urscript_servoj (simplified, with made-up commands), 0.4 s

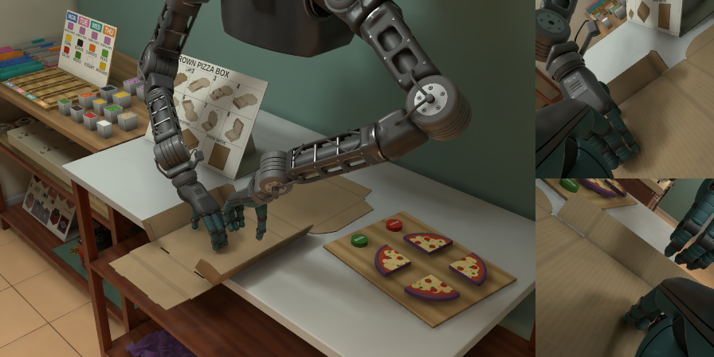R joints 10 29 -63 98 48 -45 -42, 273 12 876, 1 2 -100, 2 100 2, 96, tips 15 -8 123, 21 104 125, 4 104 125, -13 105 121. L joints 33 65 -85 118 74 -33 -48, 269 159 956, 0 0 -100, 2 100 0, 49, tips 15 -15 124, 21 -79 125, 4 -79 125, -12 -79 122. Torso joints 592. Base. Camera 1133 1084 1793, -62 -62 -49, -71 71 0
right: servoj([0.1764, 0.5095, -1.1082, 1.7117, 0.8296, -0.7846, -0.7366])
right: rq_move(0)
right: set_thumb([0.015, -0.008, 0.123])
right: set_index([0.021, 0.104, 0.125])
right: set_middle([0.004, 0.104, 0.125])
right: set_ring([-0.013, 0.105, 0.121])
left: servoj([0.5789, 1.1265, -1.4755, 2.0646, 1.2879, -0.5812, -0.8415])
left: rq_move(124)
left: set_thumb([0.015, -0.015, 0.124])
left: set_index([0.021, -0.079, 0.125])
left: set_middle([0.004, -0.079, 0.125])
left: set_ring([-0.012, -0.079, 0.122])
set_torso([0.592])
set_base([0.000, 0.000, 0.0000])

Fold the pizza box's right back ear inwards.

right: servoj([0.1750, 0.5096, -1.1116, 1.7036, 0.8205, -0.7926, -0.7324])
right: rq_move(37)
right: set_thumb([0.014, -0.006, 0.124])
right: set_index([0.021, 0.105, 0.125])
right: set_middle([0.004, 0.097, 0.127])
left: servoj([0.4203, 1.2665, -1.5424, 2.1419, 1.1579, -0.4108, -0.8633])
set_base([0.000, 0.000, 0.0001])
